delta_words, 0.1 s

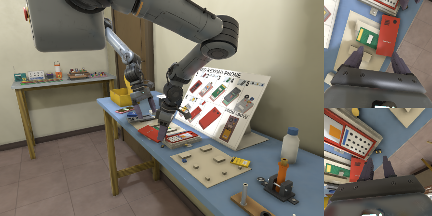R -8 403 877, -24 97 6, -26 0 -97, 30. L -81 353 1043, 31 94 -14, -72 13 -68, 80. Base. Camera 1382, -1 30 95, 100 2 0

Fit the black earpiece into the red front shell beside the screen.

R left 7 down 11 near 3 ccw 1 tipleft 1 L right 0 B500500500
